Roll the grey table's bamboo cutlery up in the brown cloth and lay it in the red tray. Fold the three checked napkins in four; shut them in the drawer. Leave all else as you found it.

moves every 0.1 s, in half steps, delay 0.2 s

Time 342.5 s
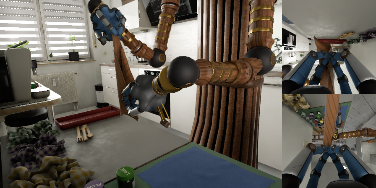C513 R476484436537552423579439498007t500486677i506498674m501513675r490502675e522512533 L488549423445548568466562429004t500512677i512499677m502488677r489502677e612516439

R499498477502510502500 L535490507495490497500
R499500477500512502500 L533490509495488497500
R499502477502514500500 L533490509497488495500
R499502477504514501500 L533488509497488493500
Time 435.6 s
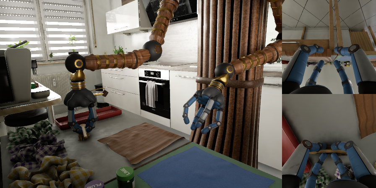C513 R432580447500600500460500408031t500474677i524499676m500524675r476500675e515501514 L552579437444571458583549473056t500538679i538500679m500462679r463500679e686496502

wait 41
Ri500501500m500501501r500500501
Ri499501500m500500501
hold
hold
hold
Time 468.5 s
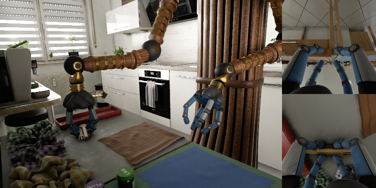C513 R430582447500600500460500408051t500463675i535499674m499533674r468500674e513501513 L552579437444571458583549473056t500538679i538500679m500462679r463500679e686496502

R501508504t500498501i500501501m501499501r500500501
R503508505t500502500i495501499m501495499r506500499
Rt500503500i493501499m501494499r507500499
Rt500504499i493500498m500493498r506500498
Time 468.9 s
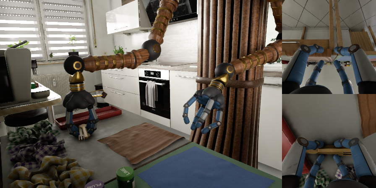C513 R430582447500600500460500408055t500462677i538499677m499536677r463500677e513500513 L552579437444571458583549473056t500538679i538500679m500462679r463500679e686496502

Rt500499501i501501501m501500501r498500501
Rt500498501i502501501m501502501r496500501
Rt500497502i503501502m501503502r495499502
Rt500498501i502501501m501502501r498500501
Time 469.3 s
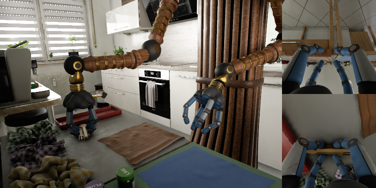C513 R430582447500600501461500408050t500464677i535499677m499533677r467500676e513500513 L552579437444571458583549473056t500538679i538500679m500462679r463500679e686496502

Rt500501500i497502499m501497499r503500499
Ri496501499r504500499
Rt500503500i495501499m501495499r505500499
Rm501495499r504500499
hold
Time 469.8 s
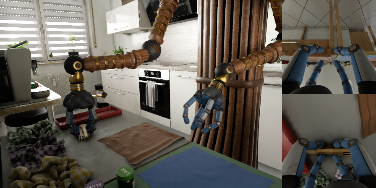C513 R430582447500600501460501408049t500464677i535499677m499533677r468501677e513500513 L552579437444571458583549473056t500538679i538500679m500462679r463500679e686496502

Rt500502499r502499499
R501500504
R501502504
R501506504
R501502504m502496499 L501500504
R501500504i496502499
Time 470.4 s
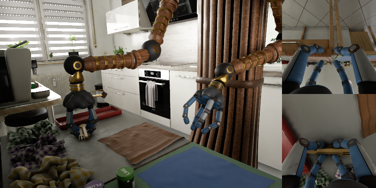C513 R430582447500600501460500408048t500465677i534498677m498532677r469501676e513501513 L552579437444571458583549473056t500538679i538500679m500462679r463500679e686496502

R502498502
R502494502i496503498
R502492502
R501492504t500501500i498501499
R501494504t500502500i497501499m501497499r502500500
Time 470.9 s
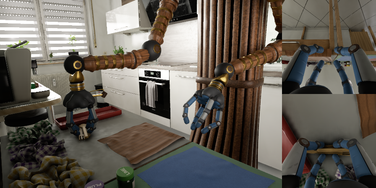C513 R430581447500600500460500408046t500466677i533499677m499531677r469500676e514501513 L552579437444571458583549473056t500538679i538500679m500462679r463500679e686496502

R502496502
R502498502r502500500
hold
hold
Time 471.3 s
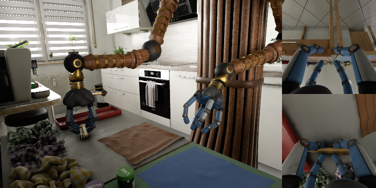C513 R430579448500600500460500408043t500468676i532499676m499530677r471500676e514501513 L552579437444571458583549473056t500538679i538500679m500462679r463500679e686496502

hold
hold
hold
hold
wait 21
